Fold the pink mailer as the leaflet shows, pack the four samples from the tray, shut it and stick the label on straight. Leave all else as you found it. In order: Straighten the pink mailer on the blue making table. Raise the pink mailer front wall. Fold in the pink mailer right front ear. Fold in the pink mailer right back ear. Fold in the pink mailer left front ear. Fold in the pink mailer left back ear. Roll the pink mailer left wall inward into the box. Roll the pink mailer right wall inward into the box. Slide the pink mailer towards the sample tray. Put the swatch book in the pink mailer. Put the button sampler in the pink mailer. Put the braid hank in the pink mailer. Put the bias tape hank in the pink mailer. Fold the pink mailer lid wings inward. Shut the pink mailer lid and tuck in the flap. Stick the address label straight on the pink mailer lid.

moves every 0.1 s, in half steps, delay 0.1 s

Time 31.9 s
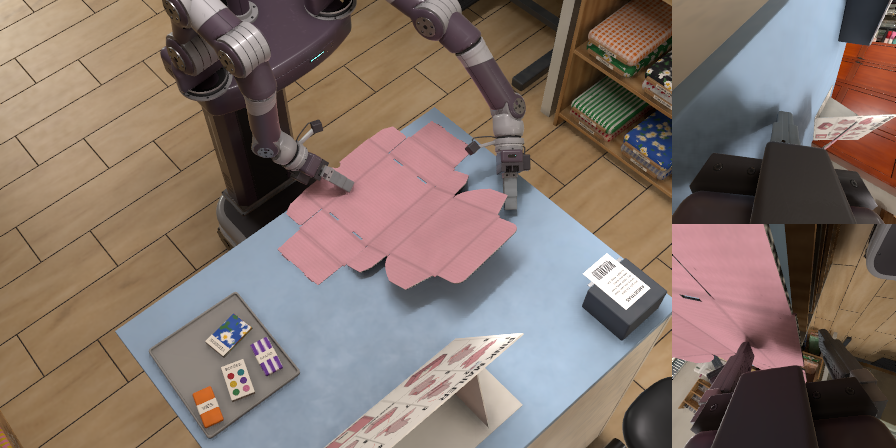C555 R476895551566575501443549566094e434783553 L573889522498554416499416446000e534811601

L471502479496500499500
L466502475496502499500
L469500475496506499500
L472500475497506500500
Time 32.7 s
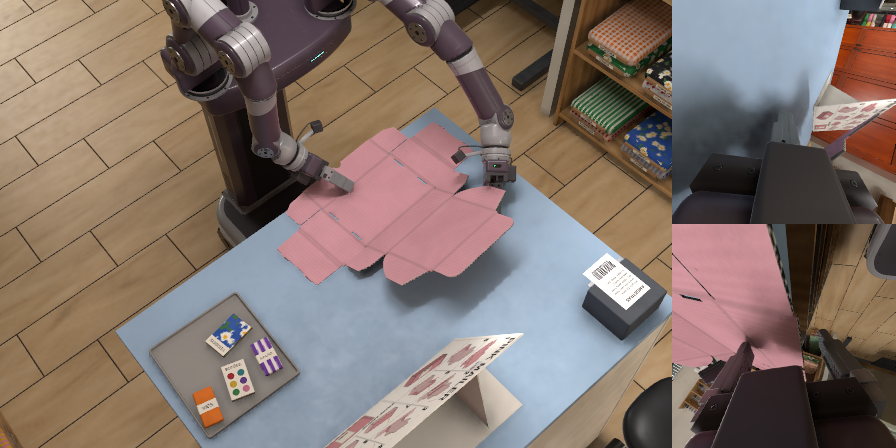C555 R476895551566575501443549566094e434783553 L562887515492550414495413450000e530810598

L456442536503516500500
L452450544508518499500
L448456548513518497500
L446464551515522497500
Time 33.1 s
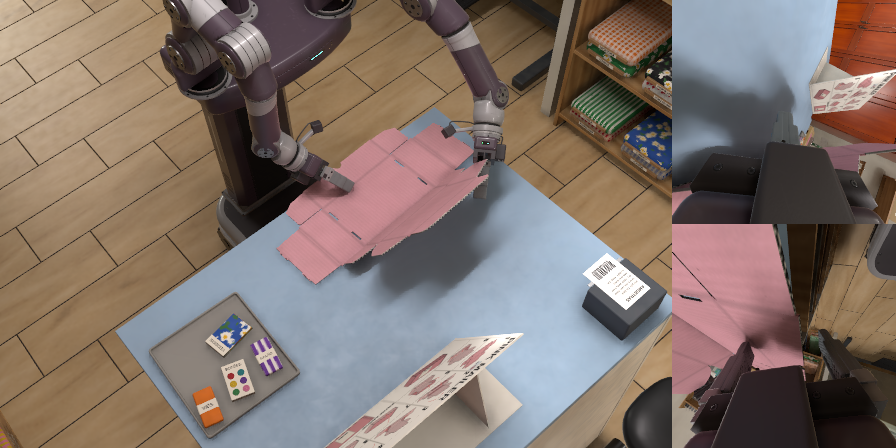C555 R476895551566575500443550566094e434783553 L553874522483551416489414450000e527794602

L442472556519524495500
L442478559521524493500
L440482559521524493500
L438488561521520493500
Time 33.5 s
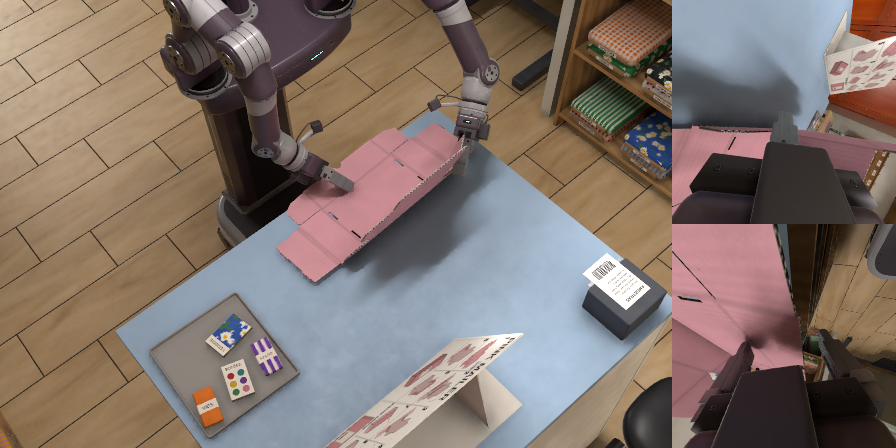C555 R476895551566575500443550566094e434783553 L541868534473562426477421443000e523780606

L437498562521518493500
L435510561518516494500
L434524560517514495500
L438536555515512497500
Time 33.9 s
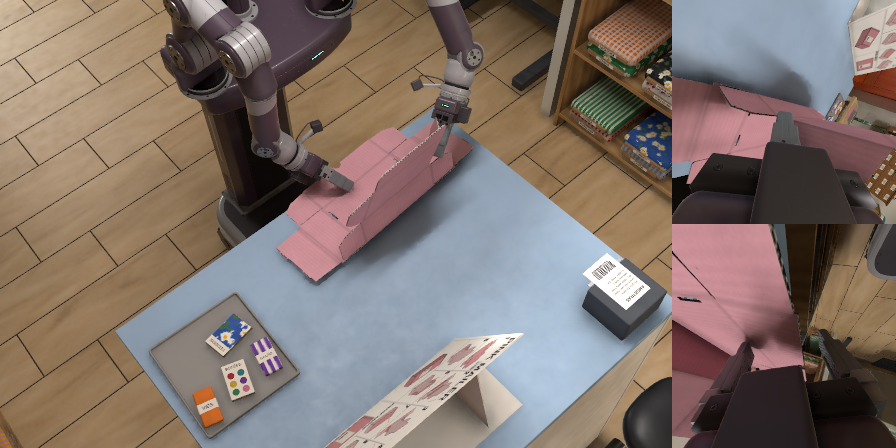C555 R476895551566575500443550566094e434783553 L529867547469571437465430437000e516770610

R497514503508500509500 L450540547511510499500
L466528529
hold
L492502501
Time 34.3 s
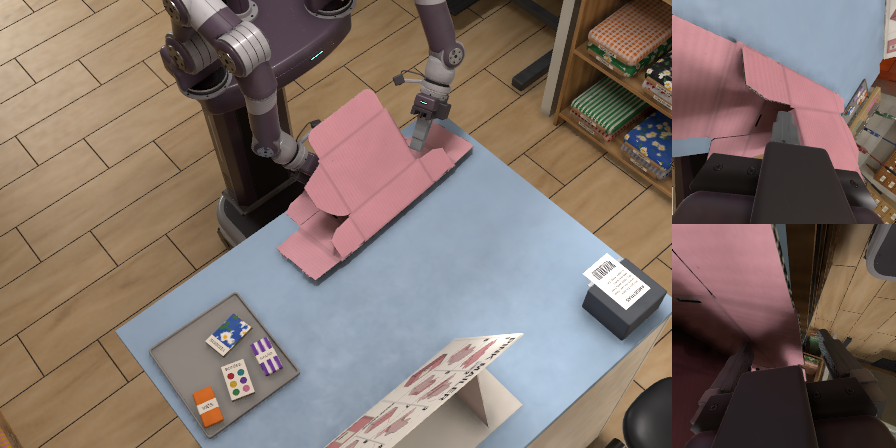C555 R475895551566575500443549566094e434783553 L520873557467576444460435435000e513769612

hold
hold
L497496495
L520476472497498503500
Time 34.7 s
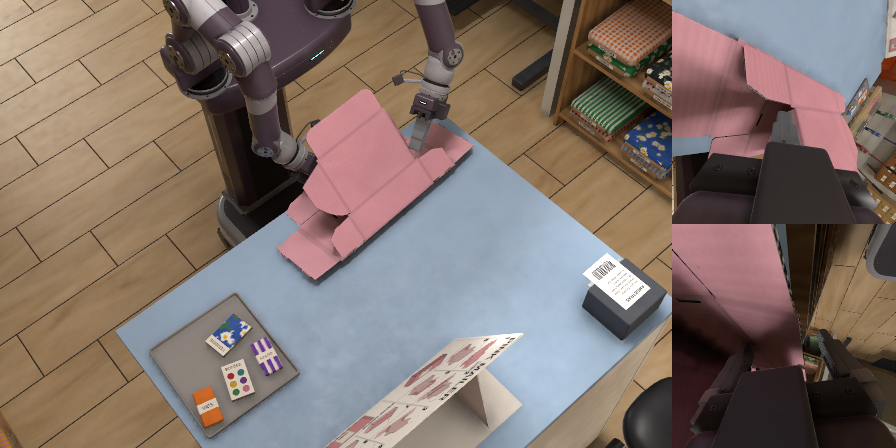C555 R475895551566575500443549566094e434783553 L520874557467576445460436435000e513769612

L545456444493494505500
L562462426488490508500
L570476420482486509500
L577496426480478509500
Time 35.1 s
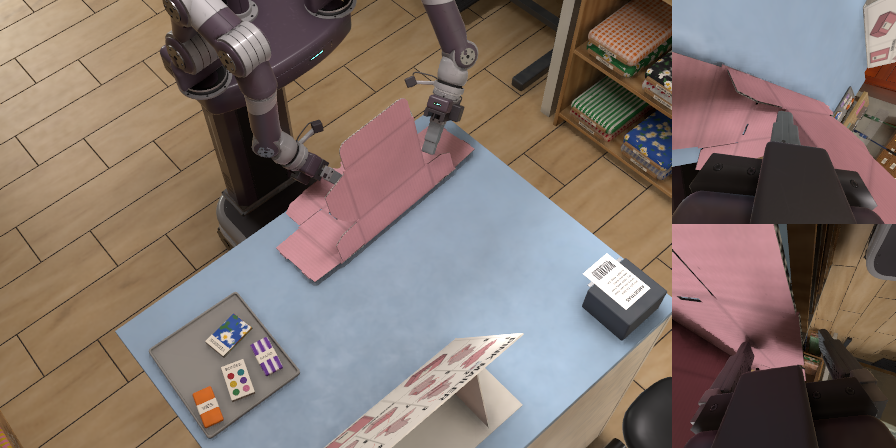C555 R476895551566575500443549566094e434783553 L529867547467573440465431436000e517770610

L584508440477472510500
L595516471481466505500
L596516508492466501500
L573510553508476496500
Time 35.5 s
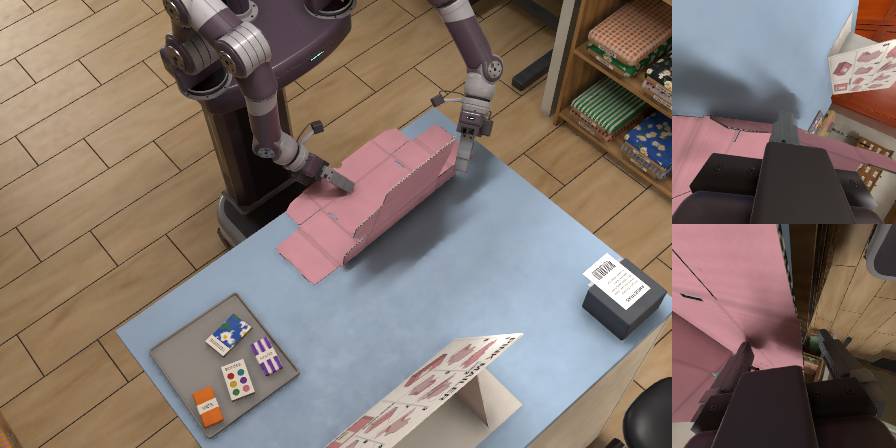C555 R476895550566575501443549566094e434783553 L547869535476562425481421441000e525781607

L546504580521488493500
L524500560517494495500
hold
hold
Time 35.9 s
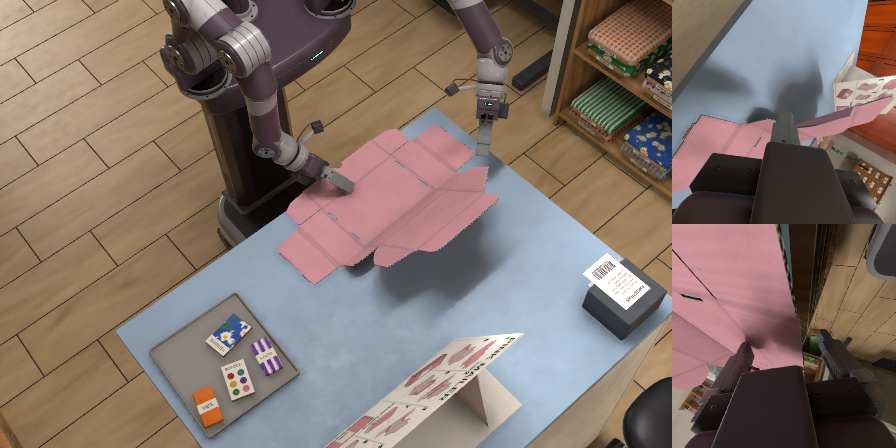C555 R476895550566575500443549566094e434783553 L558870548485568428486427433000e528779613

L500500500501500498500
hold
L495496503504498501540
L477488512516484513500
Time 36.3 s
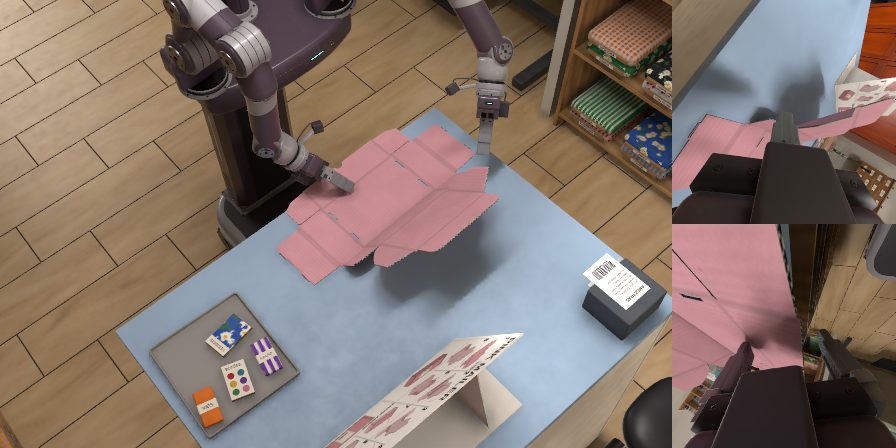C555 R476895550566575500443549566094e434783553 L558870548486569429486428432000e528778614

L458478523528470523500
L447474527534464528500
L444474525535462530500
L440480514535462530500
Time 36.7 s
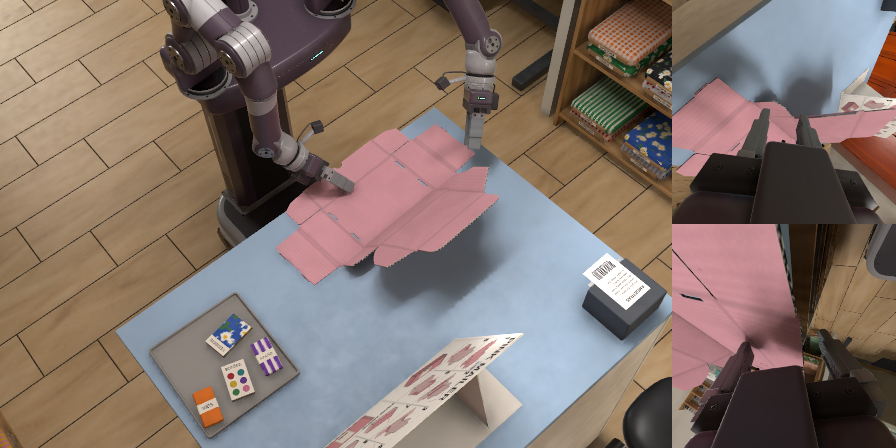C555 R476895550566575500443549566094e434783553 L551866552488579440510440420040e521768613

L430488500535464530500
L417500479533466529500
L408508462533466529500
L401512454531466528500
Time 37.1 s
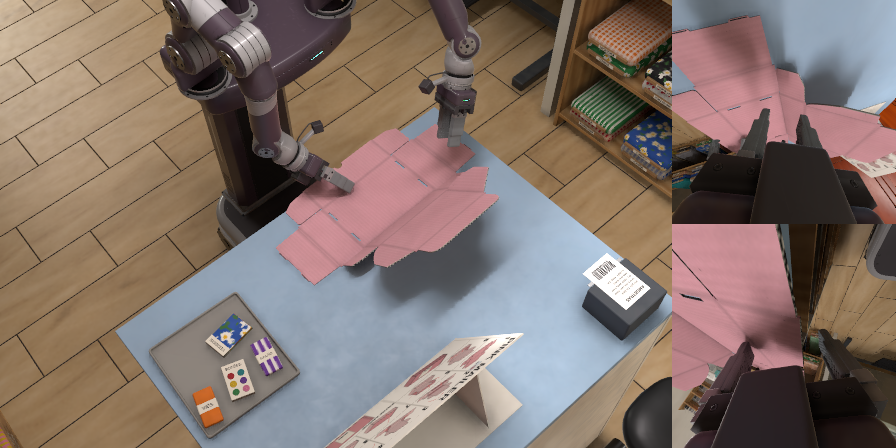C555 R476895550566575500443549566094e434783553 L536864552484589457543467416040e513759609

L401514454530468527500
L411526454524474522500
L423544456516482515500
L436564459508490509500
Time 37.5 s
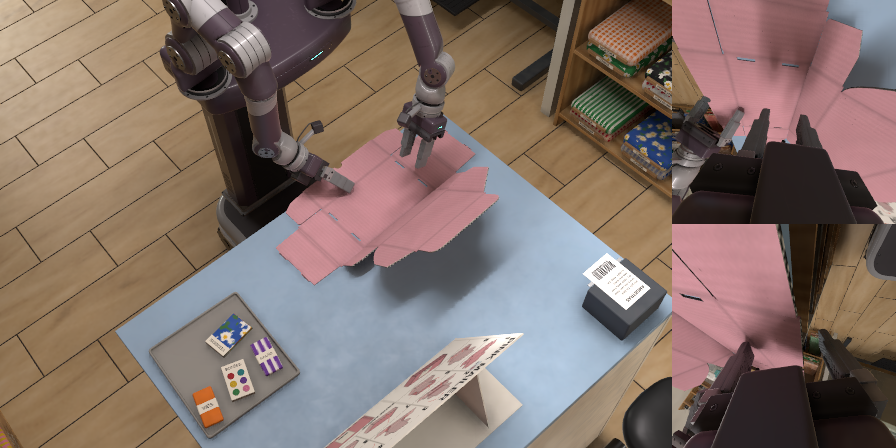C555 R476895550566575501443549566094e434783553 L515868542476593472566495425040e505762597

L449578461
L470584476499502502500
L489578494499506502500
L499554502497506500500
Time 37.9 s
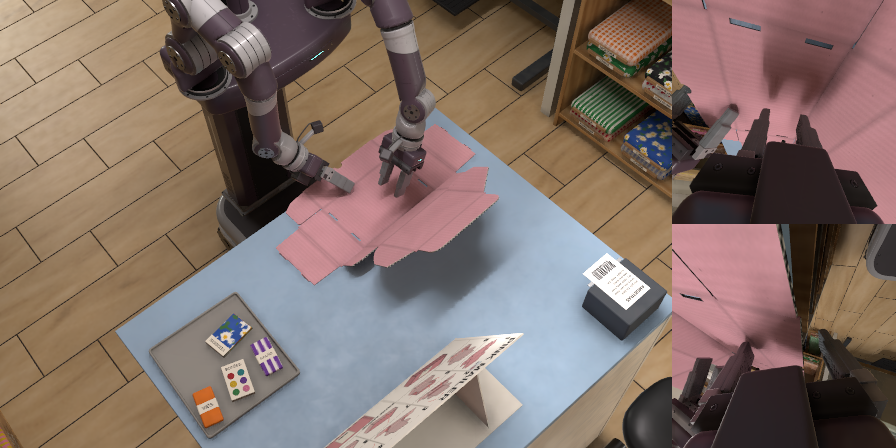C555 R476895550566575501443549566094e434783553 L505884535473593476568501427040e503774586

L500528503
L502518501
L502520501
hold
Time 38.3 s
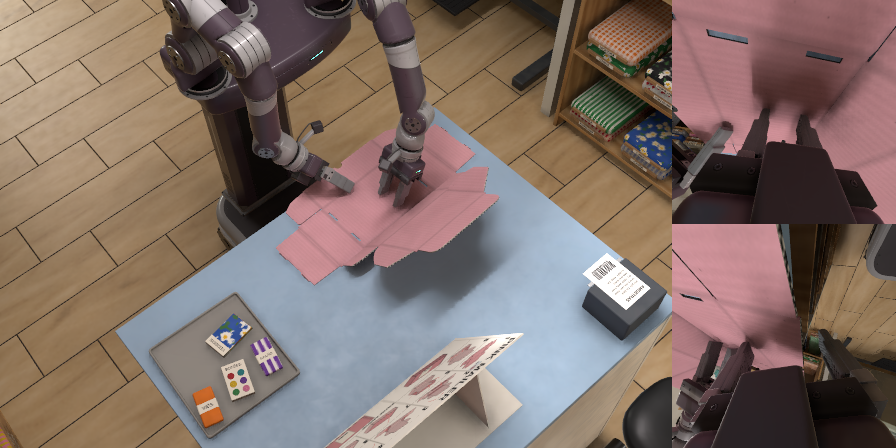C555 R476895550566575501443549566094e434783553 L504891535472593476566500425040e504780584

hold
R494500495
R490486484506498505500
R480476474500498500500
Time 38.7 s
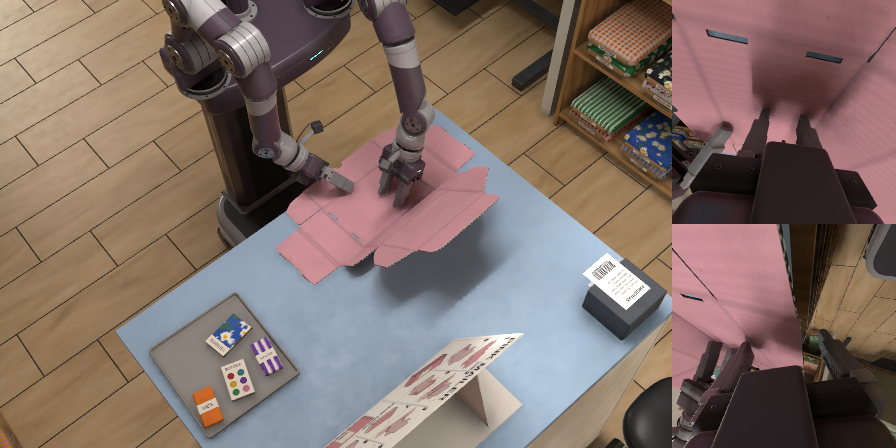C555 R475894550565576501442548566094e434782552 L504891535472593475566500425040e504780584

R470474473494498495486
R479470478492500494500
R495468481495500496500
R505468484
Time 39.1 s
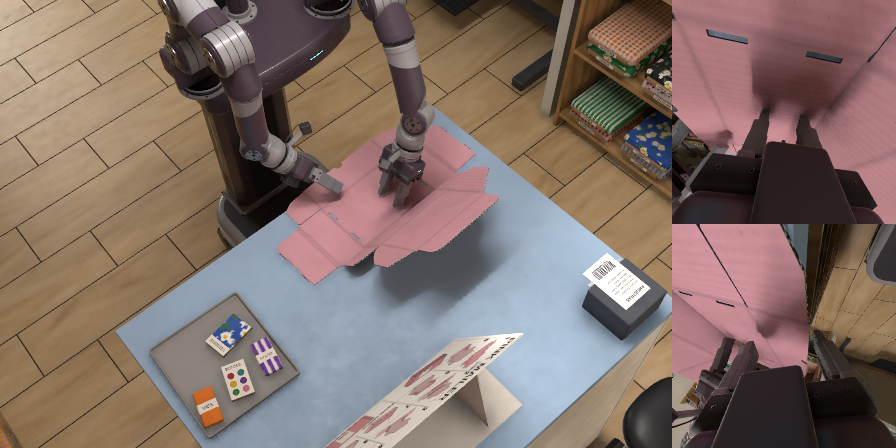C555 R470889545567574500443552564080e427778549 L504891535472593476566500425040e504780584

R513466484
R520460478
R527456470
R534456464
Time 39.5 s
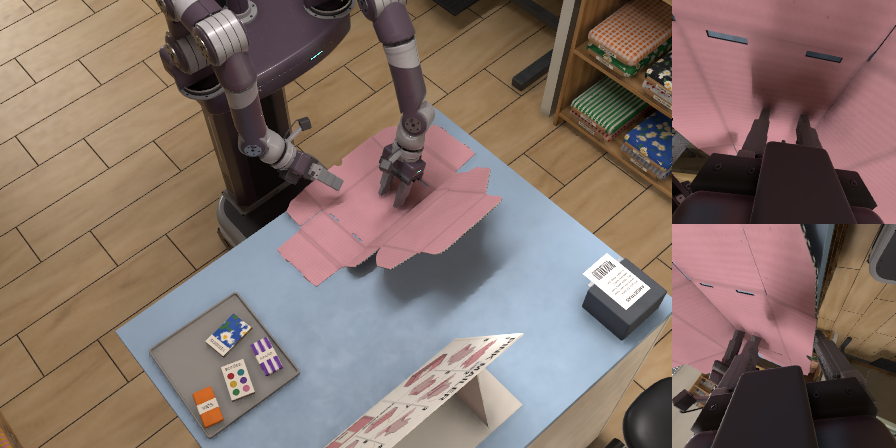C555 R471881542567574500443552564081e425771551 L505891535473593475567500426040e504780584

R539460462
R541472456
R544486451
R544500451497502497500
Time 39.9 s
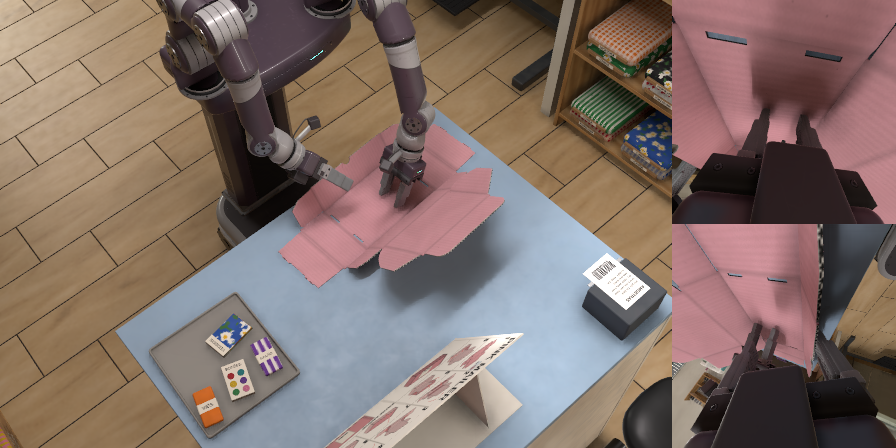C555 R478874535567574500443552564080e426765551 L505891534473593475567500426040e504780584

R540510453
R527508470
R513502487
hold
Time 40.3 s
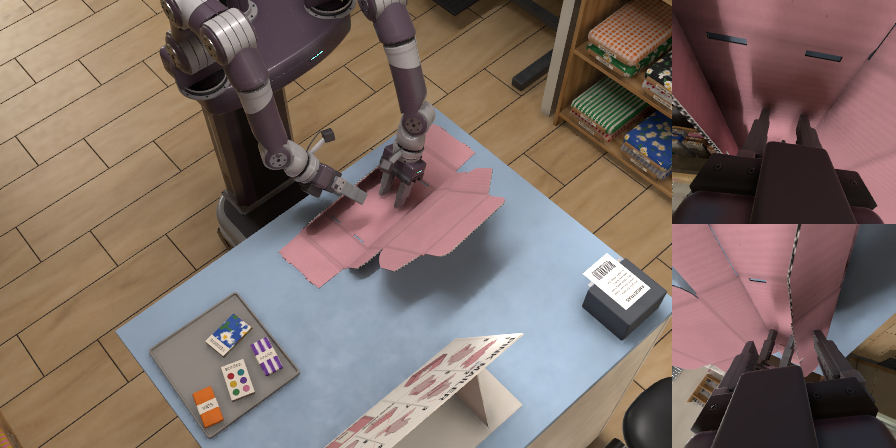C555 R485875527567574500443552564080e430768547 L505891534473593475567500426040e504780584

R499498502 L496520505
R477490528
R453478555
R448460561
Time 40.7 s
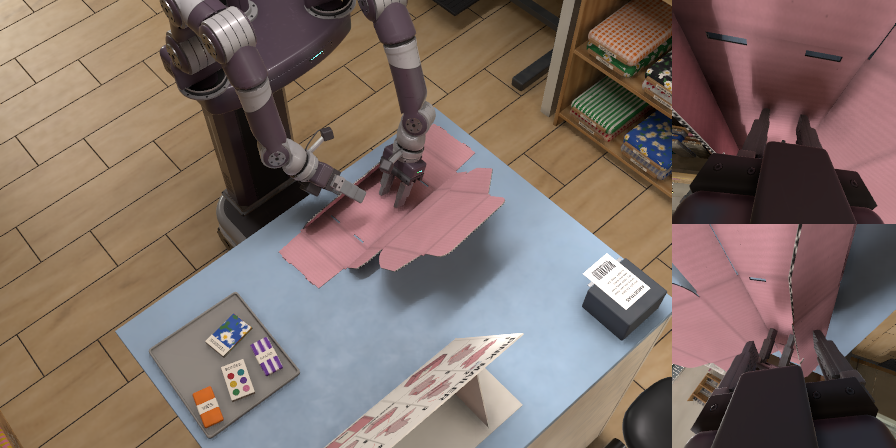C555 R483874529568574499443552564080e429767548 L505891534472593475567500426040e504780584

R453454552502500501500
R443476536508500506500
R427508524513500513470
R417532518516500518500
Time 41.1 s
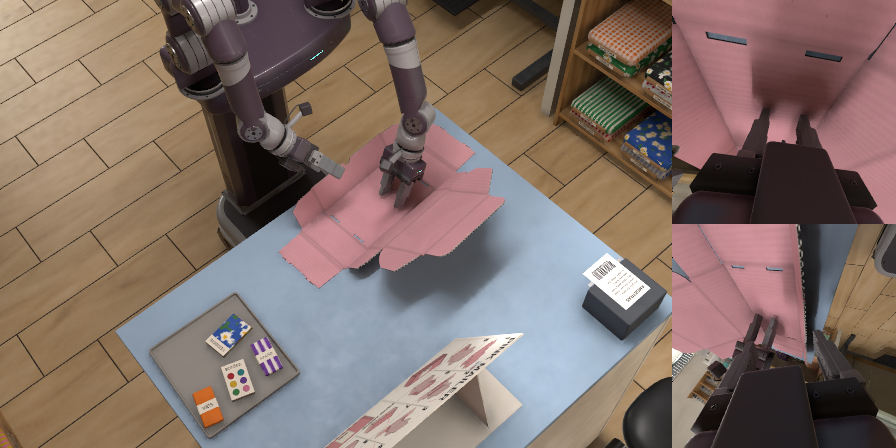C555 R470866540566575500443551565080e420758557 L505891534472593475567500426040e504780584

R413544509518500519500
R423546487513500516500
R442546461507500511460
R470546451503500505460
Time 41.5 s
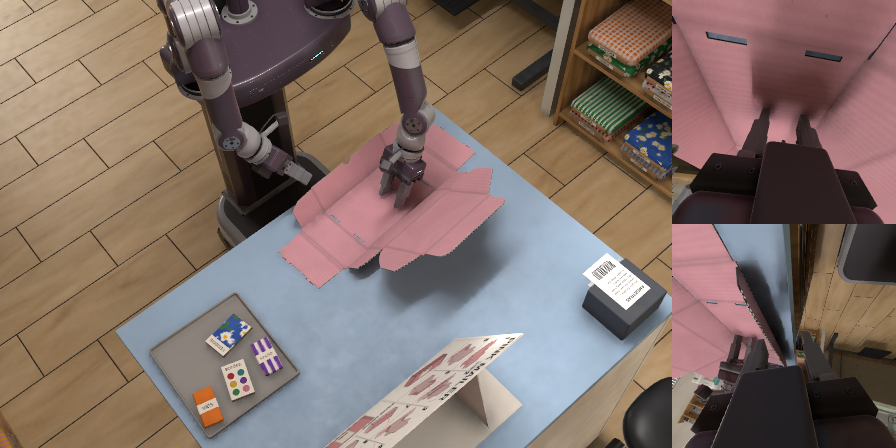C555 R453874540557582508438537569050e414760548 L505891534473593475567500426040e504780584

R495542455500502503481
R504526473
hold
R500500500500500500500
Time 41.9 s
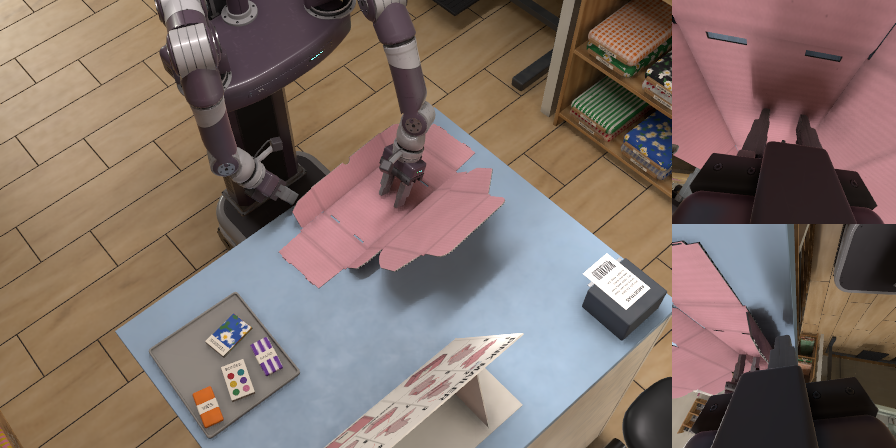C555 R449883531555583509438534570000e413768538 L505891534473593476567500426040e504780584

hold
hold
R509498489500496500540
R517496483500494500540
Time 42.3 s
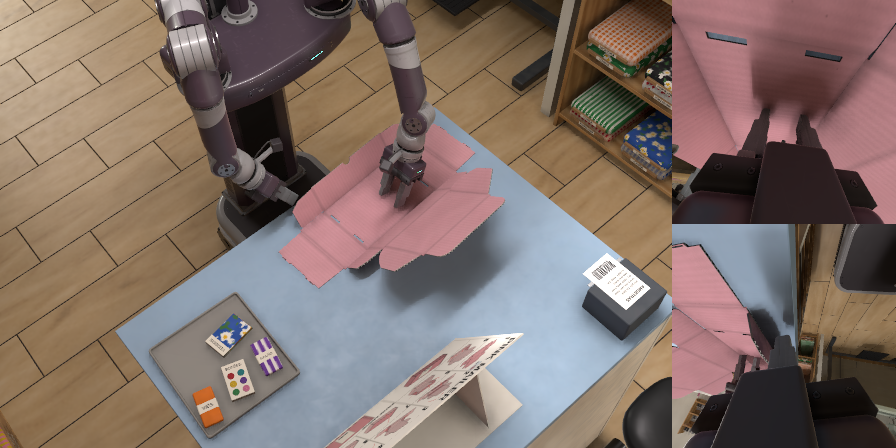C555 R449883531555583509438534570000e413768538 L505891534473593475567500426040e504780584

R521494481499496502540
R524494483499500502533
R528492487
R534490489
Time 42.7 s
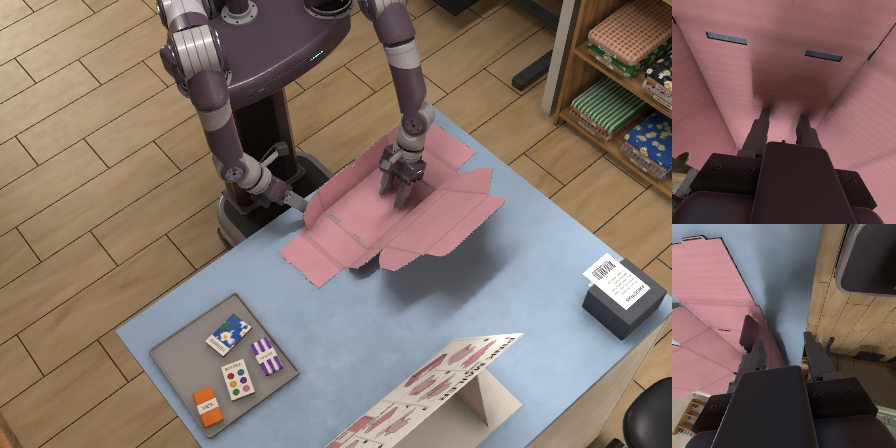C555 R453882527554583510435534569064e416767537 L505891534473593475567500426040e504780584

R537490502
R541492513
R541494523
R537496530501500498490
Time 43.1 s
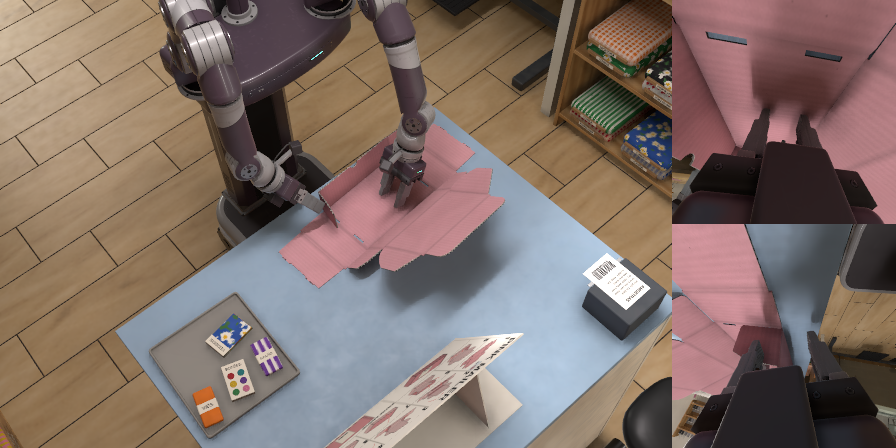C555 R461880527554583510435533569064e421766539 L505891534473593475567500426040e504780584

R535498530502500501500
R533498526505498504476
R528498520509498508500
R523500516514500511483
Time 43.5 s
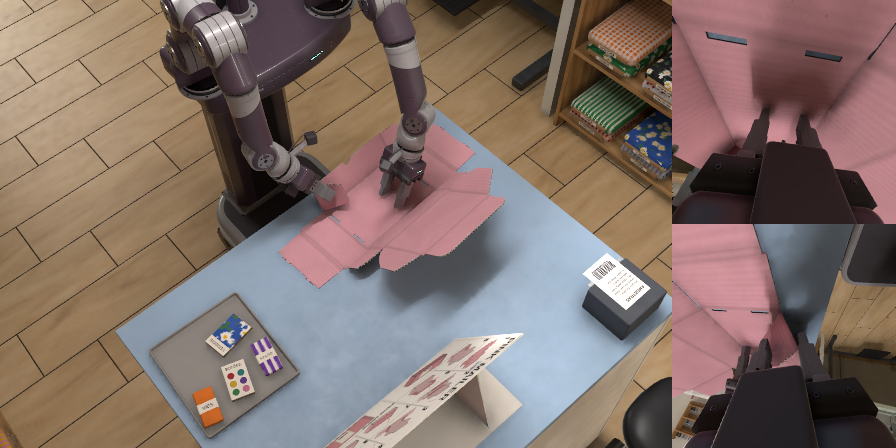C555 R469880533553584512435532569035e427766543 L505891534473593475567500425040e504780584

R515500510514500514500
R511500506514500514494
R507500503514500511500
R505500504512500510500
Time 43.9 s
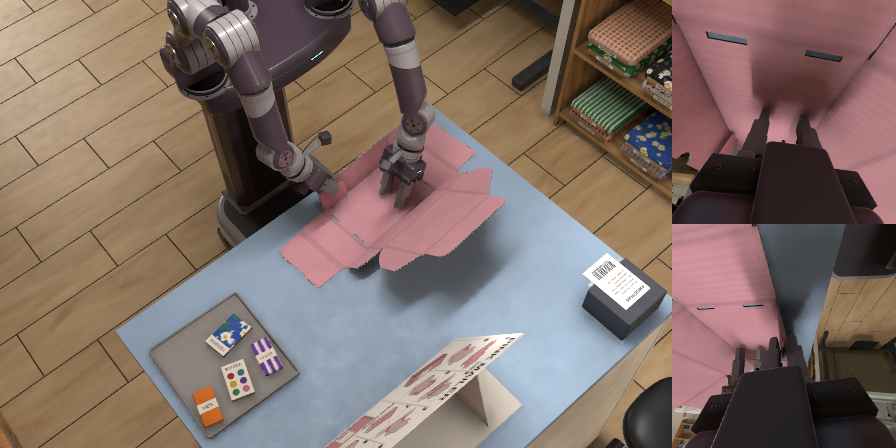C555 R473880536545587520433518572013e433765541 L505891534473593476567500425040e504780584

hold
L496520505
hold
R500500503500498500527
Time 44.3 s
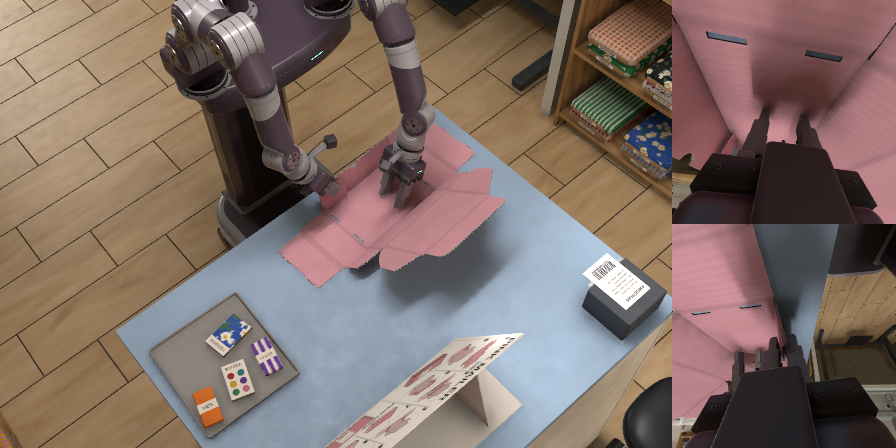C555 R473880536541588525433511573013e435765540 L505891534473593476567500425040e504780584

R502496501498498499500
R498488496494498495500
R485466490490498490500
R473444486489500488500
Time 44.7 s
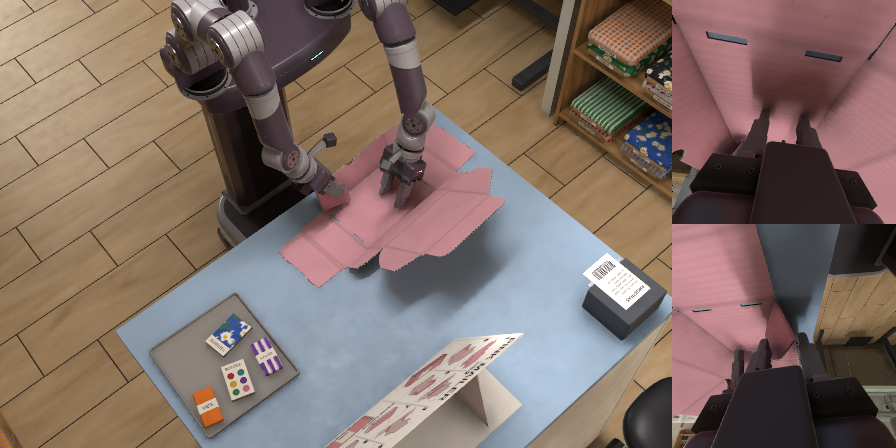C555 R473879536542588523432514572040e434764541 L505891534472593475567500425040e504780584

R469436478489500491500
R471442472492500494500
R482464481
R493488492
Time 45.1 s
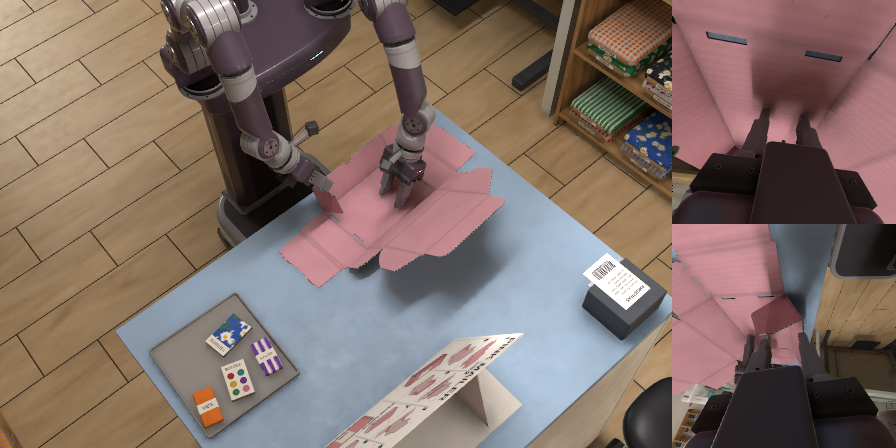C555 R467866531549586516434524571040e424754545 L505891534472593475567500425040e504780584

hold
hold
hold
hold
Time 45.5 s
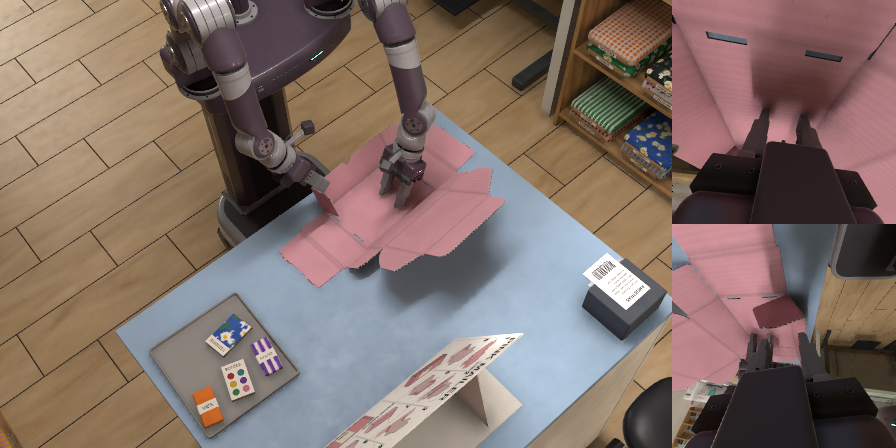C555 R466865530549586516434524571040e423753546 L505891534472593475567500425040e504780584

hold
R501498457498498490460
R503498413493496479500
R501498396493496477500
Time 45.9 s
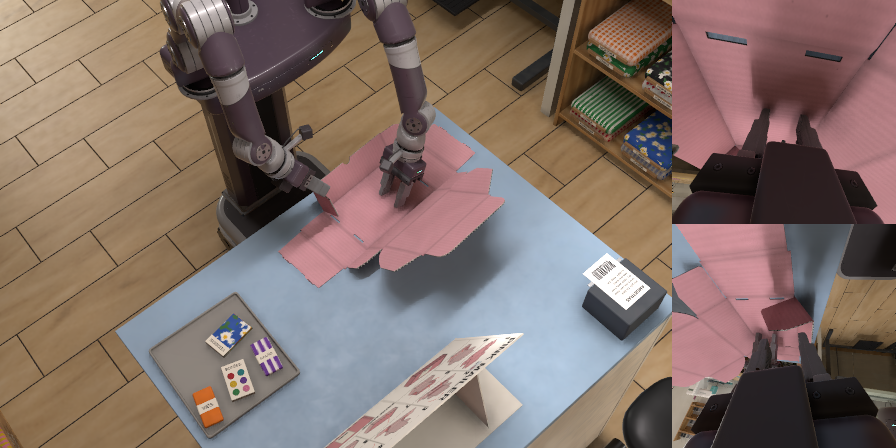C555 R466864524553583516434529570025e422754544 L505891534472593475567500425040e504780584

R503500400490494477500
R507510418482484478500
R513520433472474480500
R515526443465470482500
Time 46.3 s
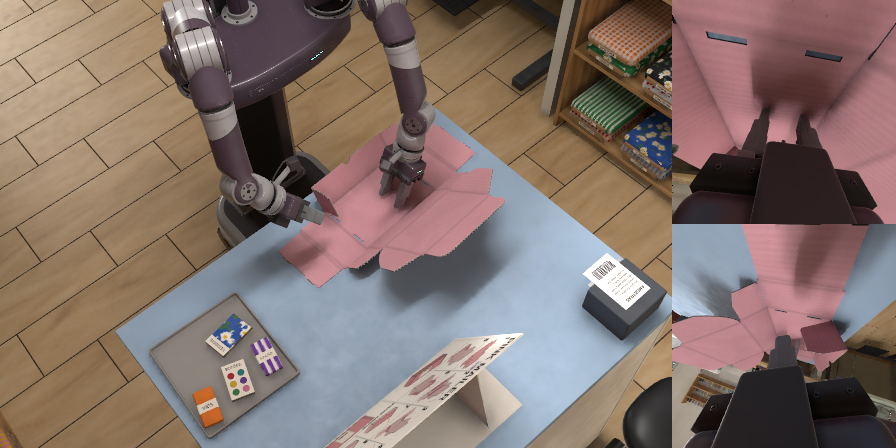C555 R467866504565575514434546559000e418764532 L505891534473593476567500425040e504780584

R516528449461468484500
R517528450461468484500
R517528450463468483500
R516528449464466484500
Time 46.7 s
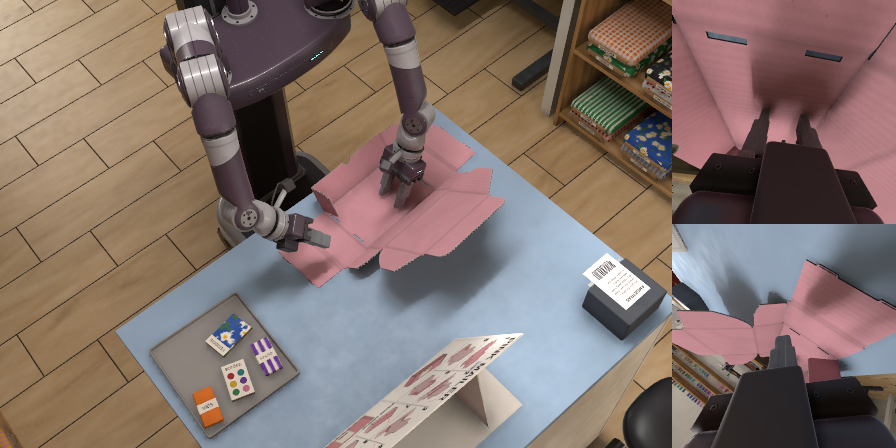C555 R471872492571570511430566527000e418775525 L505891534473593476567500425040e504780584

R517530450463468486500
R524534455469474488500
R530538463478482490500
R539546470487490494500
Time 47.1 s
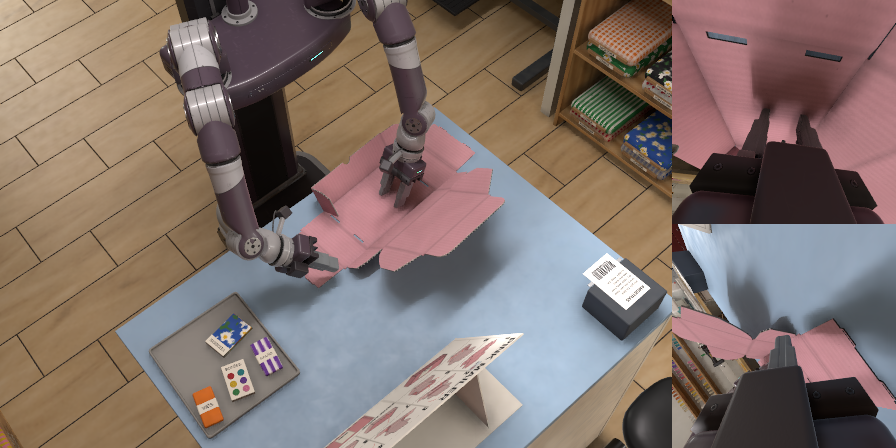C555 R476879482575565512435576495000e419788519 L505891534473593476567500425040e504780584

R544548477
R530530488
hold
R503498500
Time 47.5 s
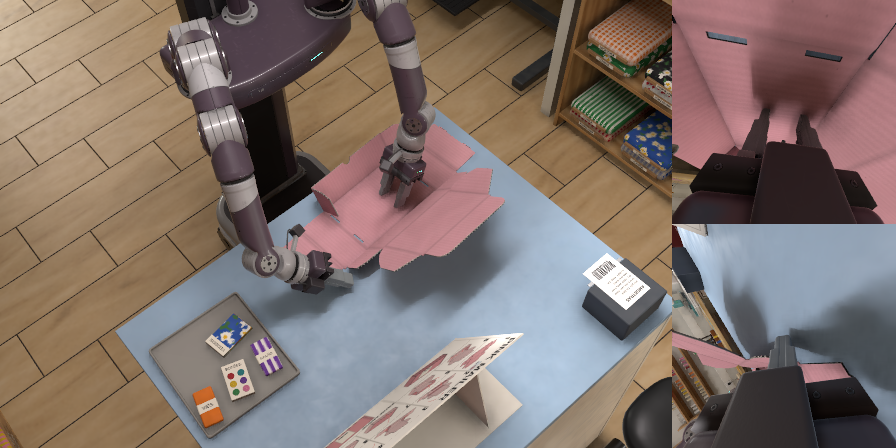C555 R483887478576564512437577490000e423800516 L505891534473593476567500425040e504780584

hold
R505500504
R522502518
R536500532
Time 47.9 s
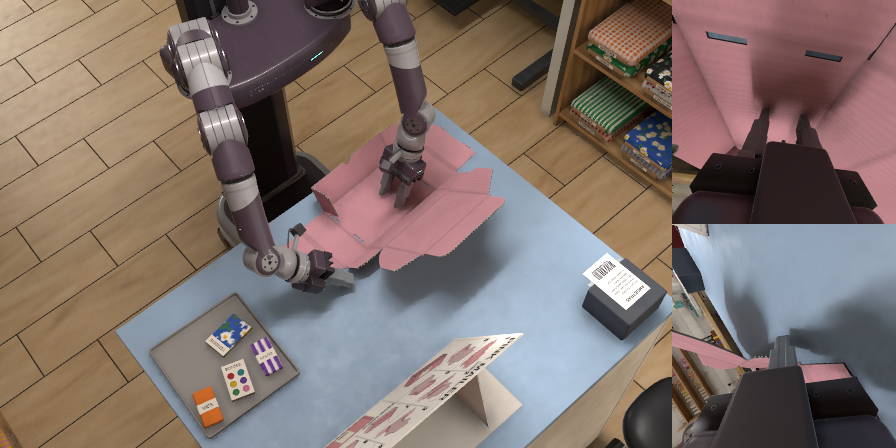C555 R483887478576564511437577490000e423800516 L505891534473593476567500425040e504780584

R517486537
R491468544
R486462550e496442515 Le499518494
R490466554
